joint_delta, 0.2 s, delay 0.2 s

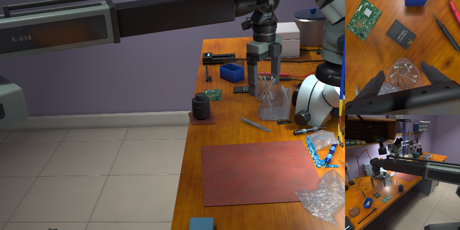R joints 25 293 0 -90 60, 790 -338 800, 0 0 -100, 100 9 0, 98. Torso joints 556. Camera -205 -1209 1327, 54 73 -42, 78 -62 -9

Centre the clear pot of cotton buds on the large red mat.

R500500501500500500 T493
